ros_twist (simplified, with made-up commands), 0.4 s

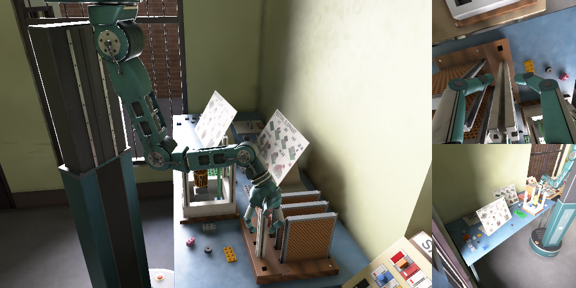R 487 95 926, 0 0 -100, -99 12 0, 43, tips 0 -30 152, 26 15 152, -26 15 152. Base. Camera 716 -596 1565, -44 78 -44, 87 49 -1

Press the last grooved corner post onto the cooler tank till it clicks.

twist: {linear: {x: 0.000, y: 0.000, z: -0.002}, angular: {x: 0.00, y: 0.00, z: 0.00}}
gripper: {position: 0.026}
thumb: {thumb_x: 0.000, thumb_y: 0.028, thumb_z: 0.000}
index: {index_x: -0.023, index_y: -0.012, index_z: 0.001}
middle: {middle_x: 0.025, middle_y: -0.016, middle_z: 0.000}
cmd_vel: {linear: {x: 0.000, y: 0.000}, angular: {z: 0.000}}
